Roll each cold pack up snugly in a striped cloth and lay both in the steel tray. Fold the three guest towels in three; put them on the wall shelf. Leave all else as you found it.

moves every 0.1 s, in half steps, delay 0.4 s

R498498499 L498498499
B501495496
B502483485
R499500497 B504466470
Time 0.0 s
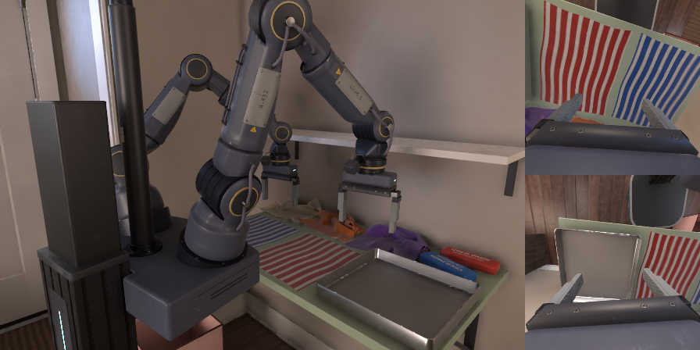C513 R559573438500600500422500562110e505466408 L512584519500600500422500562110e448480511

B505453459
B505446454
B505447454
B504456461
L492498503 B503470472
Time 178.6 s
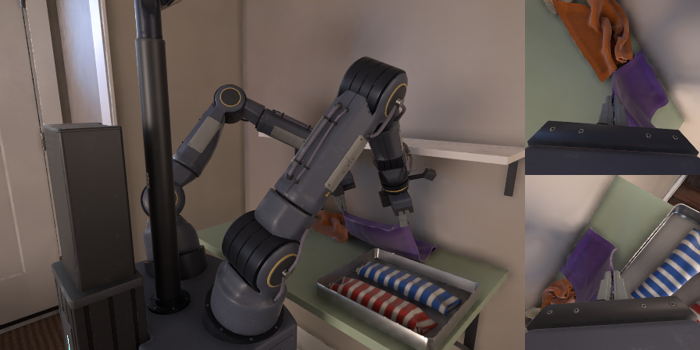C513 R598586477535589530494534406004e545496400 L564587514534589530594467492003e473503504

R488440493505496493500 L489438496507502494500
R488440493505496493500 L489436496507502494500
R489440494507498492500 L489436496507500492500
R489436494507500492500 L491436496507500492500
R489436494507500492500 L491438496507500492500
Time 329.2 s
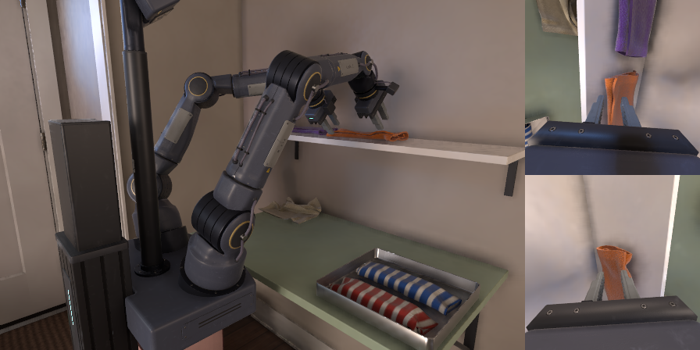C513 R594519518554570547448572454030e513489429 L561525543555569547553428545030e450493520

R496516499
R496516499
R496516499
R496510500
R496506499
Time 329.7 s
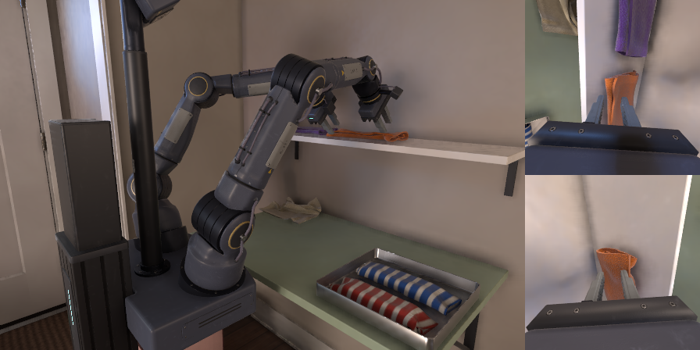C513 R597522520554570547447572454030e516491431 L561525543555569547553428545030e450493520

R496502499
hold
hold
R497498501
hold
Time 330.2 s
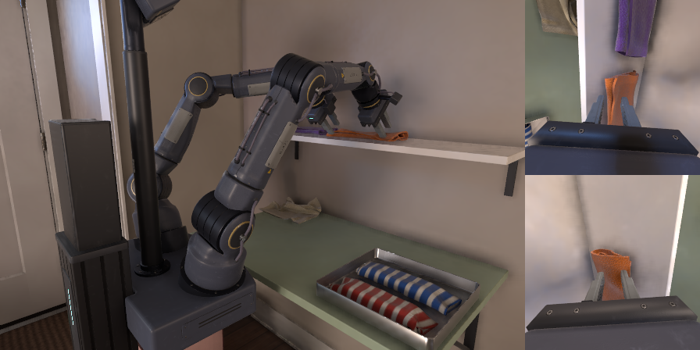C513 R597526519554570547448572454030e516491431 L561525543555569547553428545030e450493520

hold
R498490499
R496482499
R494470498
R493462497
R484466492
R473480486
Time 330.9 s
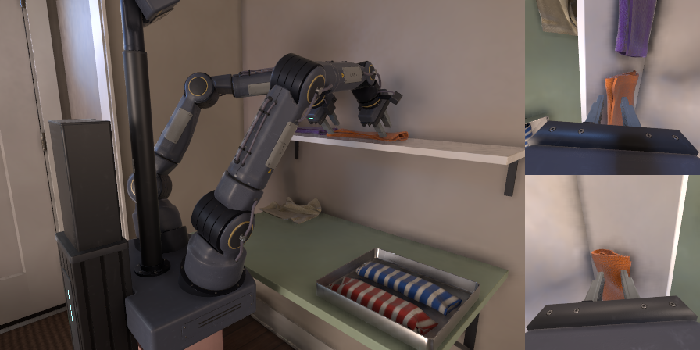C513 R597525519554570547447572454030e516491431 L561525543555569547553428545030e450493520

R461490479
R456494475
R461496479
R473498486
R485500494 L497500501
